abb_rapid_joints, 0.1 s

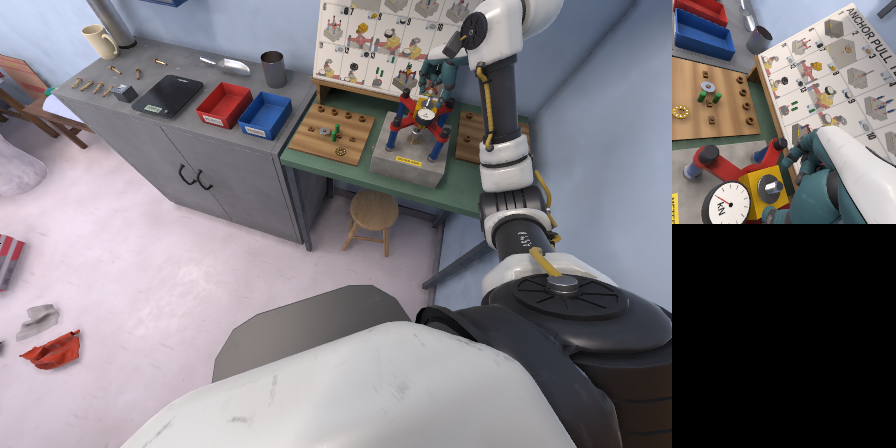R joints 40 42 106 45 -100 1, 532 -415 1027, 1 -7 -100, 99 16 0, 30, tips 15 17 124, 15 79 125, 7 43 74, -10 40 64, -22 40 58. Torso joints 304. Base. Camera 88 -26 1384, 44 -15 -89, -30 -95 2
MoveAbsJ [40.0,42.0,105.6,44.9,-100.0,1.0], vmax, fine, tool0;
g_MoveTo 29.7;
Set_thumb [15.2,16.8,124.4];
Set_index [15.1,79.4,125.5];
Set_middle [6.6,43.5,74.1];
Set_ring [-9.6,40.5,63.6];
Set_little [-21.8,40.1,58.3];
Set_torso [304.2];
Set_base [0.0,0.0,0.0];

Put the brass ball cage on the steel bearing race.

MoveAbsJ [41.8,41.8,105.5,45.1,-101.8,1.0], vmax, fine, tool0;
g_MoveTo 26.8;
Set_thumb [15.2,18.2,124.4];
Set_index [15.1,75.4,125.5];
Set_middle [6.6,43.5,74.3];
Set_ring [-9.5,40.5,65.6];
Set_little [-21.6,40.1,58.2];
Set_base [-0.2,0.0,0.0];
